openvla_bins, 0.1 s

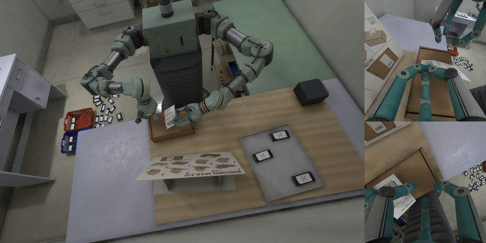R -157 -28 882, 5 44 90, -66 -66 36, 40, tips 0 -28 147, 24 14 146, -24 14 146. L -30 1 872, -81 40 42, -51 -84 -17, 0, tips 0 8 146, 6 -2 147, -7 -4 147. Base. Camera 1785, -13 -42 -90

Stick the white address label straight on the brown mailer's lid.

132 129 130 128 128 128 72 128 128 128 128 128 128 128 128 128 129 130 132 129 127 127 0 128 128 128 128 128 128 128 128 128 128 128 128
